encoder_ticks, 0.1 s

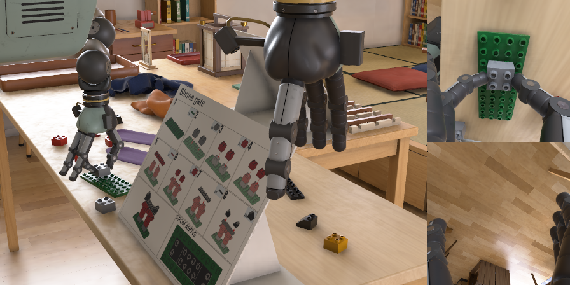R joints 39 137 -54 140 -60 18 75, 202 -503 1115, 1 -1 -100, 82 58 0, 126, tips 0 -75 145, 23 74 147, 0 74 147, -23 74 147. L joints 73 72 -123 125 -48 -30 -37, 269 330 819, -1 -2 -100, 99 17 -1, 25, tips 0 24 144, 23 -83 143, 0 -19 145, -23 -83 143. Torso joints 835. Base. Camera -175 -981 1336, 47 82 -32, 87 -50 -1
2493,3604,1431,3643,1370,2251,2899,126,0,-75,145,23,74,147,0,74,147,-23,74,147,2876,2866,643,3473,1502,1709,1623,25,0,24,144,23,-83,143,0,-19,145,-23,-83,143,835,0,0,2048

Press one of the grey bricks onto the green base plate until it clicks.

2493,3604,1431,3642,1370,2251,2899,126,0,-75,145,23,74,147,0,74,147,-23,74,147,2869,2864,641,3470,1513,1702,1612,11,0,5,137,23,-89,140,0,10,132,-23,-89,140,835,0,0,2048
